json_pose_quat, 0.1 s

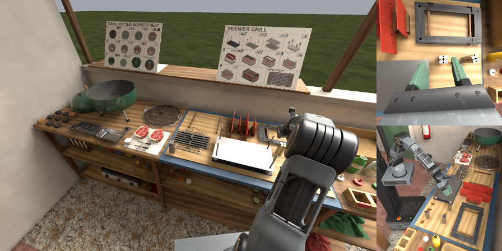R 546 -398 192, 52 -36 -78, -27 -93 25, 50. Base. Camera 25 159 718, 77 -7 -63, -9 -100 0
{"arm": {"position": [0.546, -0.398, 0.192], "rotation": [0.163, 0.938, -0.093, 0.292], "gripper": 0.050}, "base": [0.000, 0.000, 0.000]}

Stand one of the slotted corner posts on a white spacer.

{"arm": {"position": [0.561, -0.429, 0.163], "rotation": [0.079, 0.952, -0.168, 0.243]}}
